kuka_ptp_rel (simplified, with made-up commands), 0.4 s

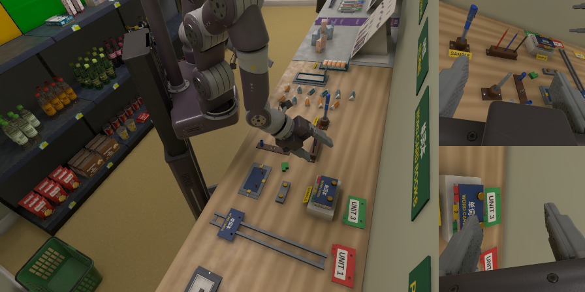R joints 66 7 38 134 -49 -45 93, 293 -419 228, 69 -22 -69, 65 -25 72, 70. L joints 26 13 53 128 -86 -73 5, 298 66 258, 41 -86 -29, -81 -49 33, 94. Torso joints 835. Base. Camera -5 -882 813, 3 71 -71, 96 -22 -17

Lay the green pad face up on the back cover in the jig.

R: PTP_REL {A1 -16.02, A2 -0.59, A3 4.77, A4 -16.43, A5 26.64, A6 29.24, A7 -34.46}
